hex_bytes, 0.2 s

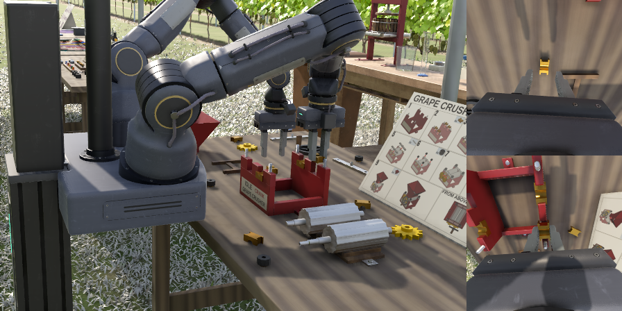R 224 394 1429, 0 100 0, 92 0 39, 20. L 132 458 1672, 0 100 0, -95 0 -31, 44. Base. Camera 519, 1 27 96, 100 -4 0

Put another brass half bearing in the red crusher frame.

8027F77FE8067FE809FF780080080080080080098D800800800
